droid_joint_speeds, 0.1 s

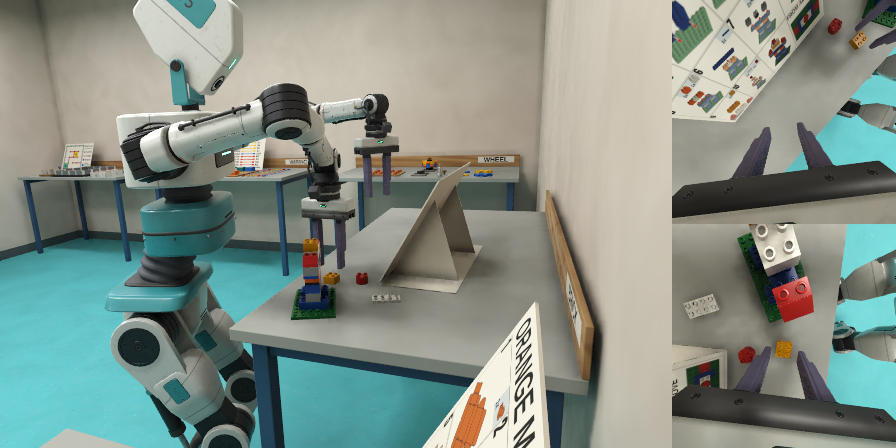R joints 106 20 -116 106 -80 67 19, 401 -59 54, 0 0 -100, -88 47 0, 48. L joints 104 32 -96 74 -79 94 -24, 551 200 188, 0 0 -100, -91 -41 0, 48. Torso joints 332. Base. Camera 424 -1183 411, 0 97 -22, 100 -1 -5

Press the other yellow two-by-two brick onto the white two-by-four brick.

[-0.04, 0.00, -0.03, -0.03, -0.04, -0.03, -0.02, 0.62, 0.00, 0.00, 0.00, 0.01, 0.00, 0.00, 0.00, 0.62, 0.000, 0.000, 0.000, 0.00]
